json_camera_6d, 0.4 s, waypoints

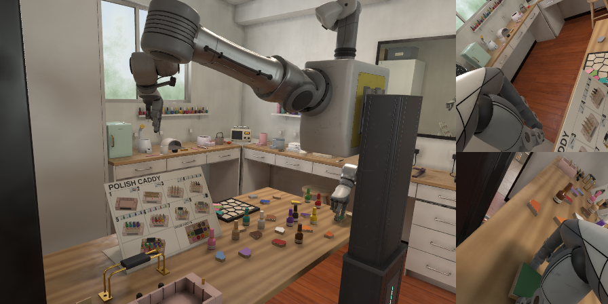R 532 308 1445, -5 98 17, -71 8 -70, 26, tips 14 21 134, 16 77 135, 7 47 71, -11 44 63. L -251 -84 1063, -4 98 22, 6 22 -97, 0, tips 17 -41 133, 20 -54 135, 7 -47 74, -11 -44 65. Base. Camera 579, 3 -98 -19
{"right": {"position": [0.532, 0.308, 1.445], "rotation": [0.705, 0.158, -0.691, -0.707, 0.083, -0.702], "gripper": 0.026, "thumb": [0.014, 0.021, 0.134], "index": [0.016, 0.077, 0.135], "middle": [0.007, 0.047, 0.071], "ring": [-0.011, 0.044, 0.063]}, "left": {"position": [-0.251, -0.084, 1.063], "rotation": [0.997, 0.025, 0.070, 0.063, 0.219, -0.974], "gripper": 0.000, "thumb": [0.017, -0.041, 0.133], "index": [0.020, -0.054, 0.135], "middle": [0.007, -0.047, 0.074], "ring": [-0.011, -0.044, 0.065]}, "base": [0.000, 0.000, 0.000]}

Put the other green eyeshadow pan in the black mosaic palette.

{"right": {"position": [0.517, 0.241, 1.433], "rotation": [0.705, 0.158, -0.691, -0.707, 0.083, -0.702], "gripper": 0.011, "thumb": [0.014, 0.034, 0.131], "index": [0.018, 0.064, 0.132], "middle": [0.007, 0.048, 0.068], "ring": [-0.011, 0.045, 0.061]}, "left": {"position": [-0.251, -0.084, 1.063], "rotation": [0.997, 0.023, 0.070, 0.063, 0.220, -0.973], "gripper": 0.000, "thumb": [0.018, -0.045, 0.133], "index": [0.019, -0.056, 0.135], "middle": [0.007, -0.047, 0.074], "ring": [-0.011, -0.044, 0.065]}, "base": [0.000, 0.000, 0.000]}
